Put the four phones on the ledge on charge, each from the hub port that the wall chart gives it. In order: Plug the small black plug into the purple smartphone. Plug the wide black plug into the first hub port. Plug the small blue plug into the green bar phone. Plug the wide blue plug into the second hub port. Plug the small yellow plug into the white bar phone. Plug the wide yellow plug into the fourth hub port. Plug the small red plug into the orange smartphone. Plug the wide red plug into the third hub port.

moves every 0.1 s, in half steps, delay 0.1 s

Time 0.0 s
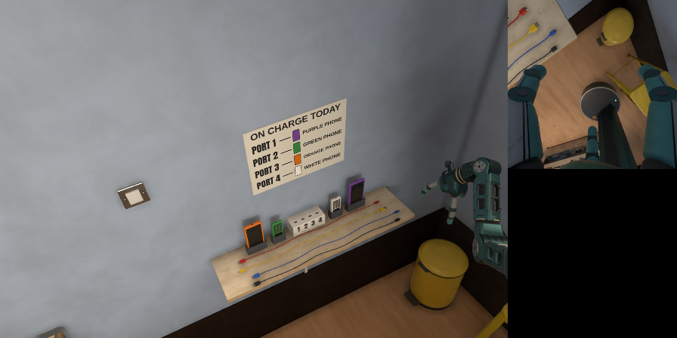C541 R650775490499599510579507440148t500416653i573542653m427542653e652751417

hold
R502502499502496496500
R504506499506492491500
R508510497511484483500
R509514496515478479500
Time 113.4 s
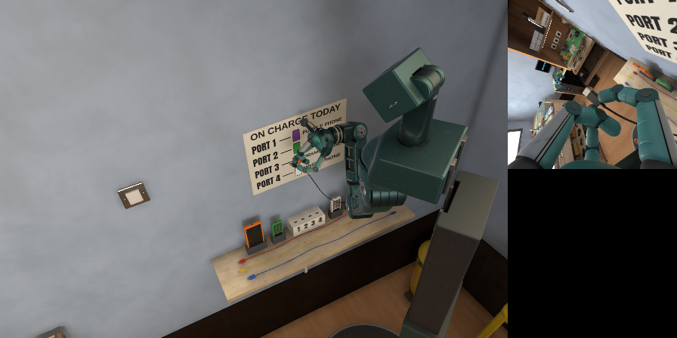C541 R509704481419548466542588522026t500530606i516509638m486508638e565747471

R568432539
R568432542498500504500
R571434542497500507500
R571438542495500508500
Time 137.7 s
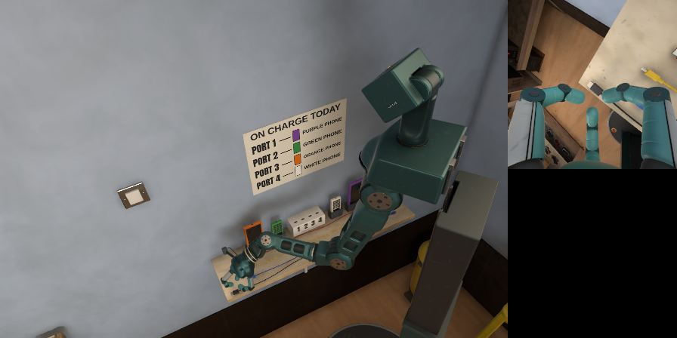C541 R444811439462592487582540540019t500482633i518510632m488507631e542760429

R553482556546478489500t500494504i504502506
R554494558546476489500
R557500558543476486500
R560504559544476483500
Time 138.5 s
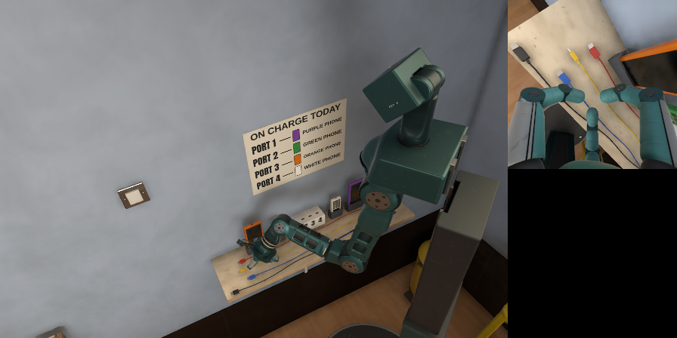C541 R467806462474592530566494575026t500479636i519511637m482511637e552762427

R570508557536474472500
R573508557534474468500
R575508556531476468500
R576506555528476465500
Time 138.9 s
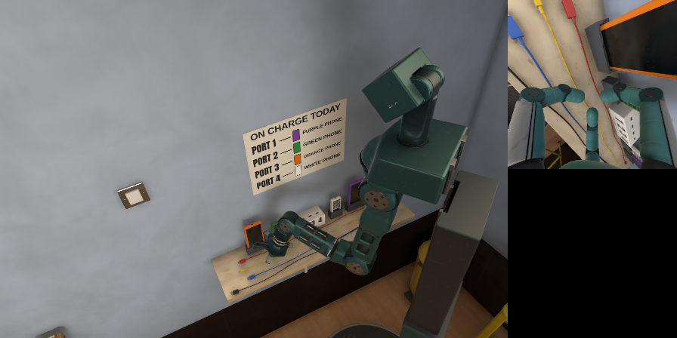C541 R484808476485584553544458579026t500479636i519511637m482511637e556763425

R580506553525474462500
R580504553524474460500
R583504551520474458500
R584504548518476457500
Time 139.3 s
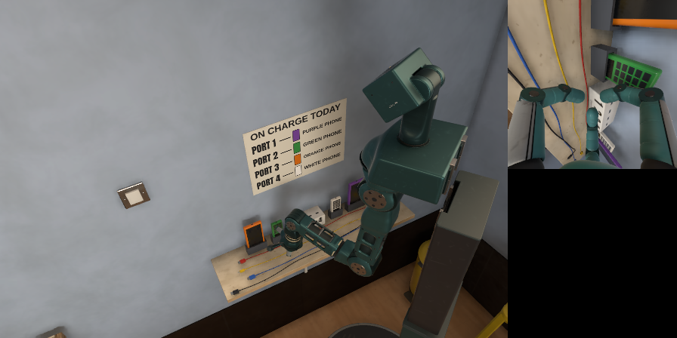C541 R501809488494575566515435575026t500479636i519511637m482511637e560763424

R587504546514478455500
R587502546510478453500
R588500543506478453500
R587500541503478453500
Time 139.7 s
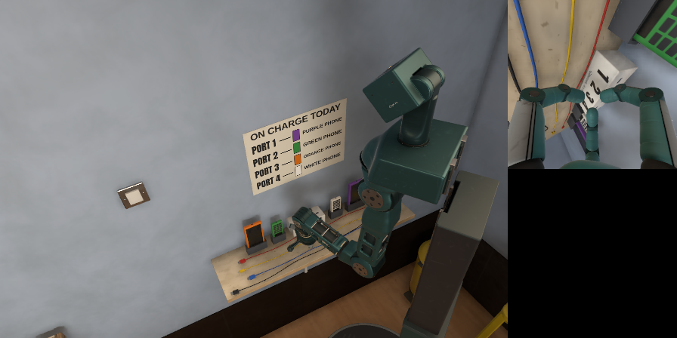C541 R520809499504568573480429568026t500479636i519511637m482511637e562764423

R587502539499480451500
R588502536494482451500
R586500533490482452500
R583500529487482454500
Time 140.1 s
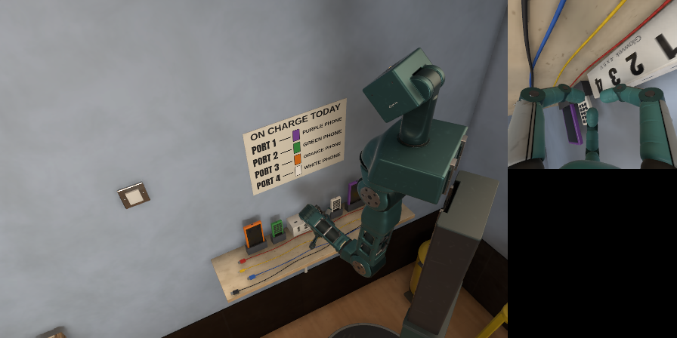C541 R536809506514566574451440563026t500479636i519511637m482511637e562763424

R582500528481484455500
R578502525477486458500
R576502522473486458500
R575502520469488460500
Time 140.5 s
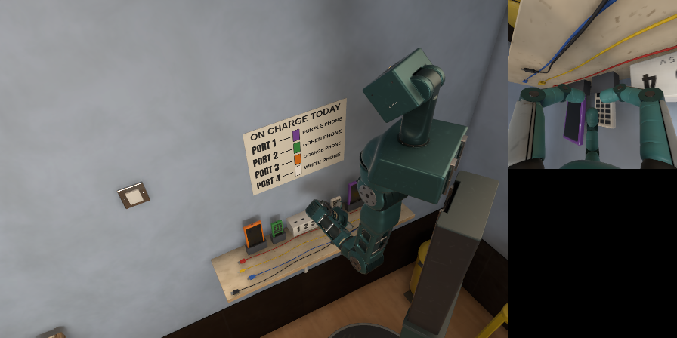C541 R557810512528569567425472560026t500479636i519511637m482511637e561763427

R573502517464490464500
R571502514460492468500
R567504511456494473500
R563506509454496480500
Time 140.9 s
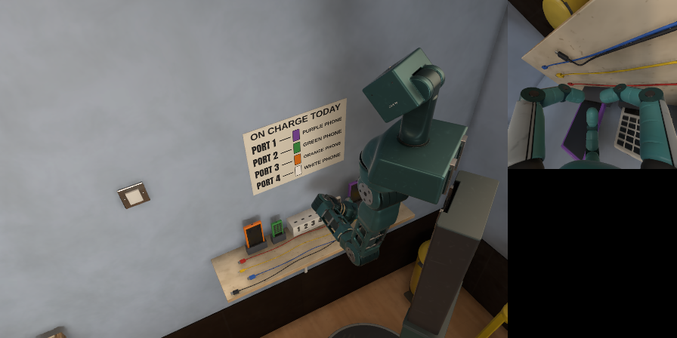C541 R573810515542575551417508556026t500479636i519511637m482511637e559762434

R555506507451498487500
R549508506450502492500
R541510504451504501500
R531512504453506509500
